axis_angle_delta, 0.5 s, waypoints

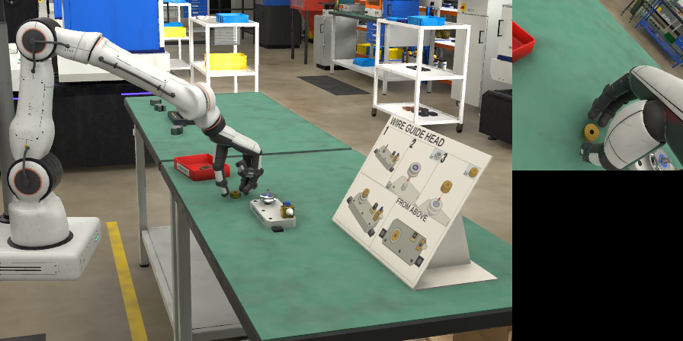R 584 73 29, -1 0 -100, 84 54 0, 38, tips 22 34 177, 33 95 178, 9 92 178, -14 57 94, -30 55 85. Base. Camera 635 -1826 620, 0 96 -27, 100 0 0

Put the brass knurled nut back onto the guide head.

position: 0.0 0.0 -0.7; rotation: -0.29 -0.93 0.23 0.1; gripper: 0.8; thumb: -0.1 1.1 0.0; index: 0.0 -1.3 0.0; middle: 0.0 -1.1 0.0; ring: 0.0 0.0 0.0; little: 0.0 0.0 0.0
base: 0.0 0.0 0.0
